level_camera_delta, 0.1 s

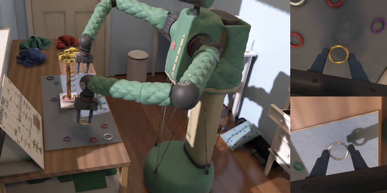R -342 918 1935, -12 99 -3, 95 12 29, 46. L -235 915 1356, -12 99 -4, -95 -12 -29, 47. Base. Camera 973, 4 49 87, 100 -8 0

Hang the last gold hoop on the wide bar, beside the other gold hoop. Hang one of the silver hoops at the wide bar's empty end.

R502490481495500518490 L499487518495500519490 B500500500
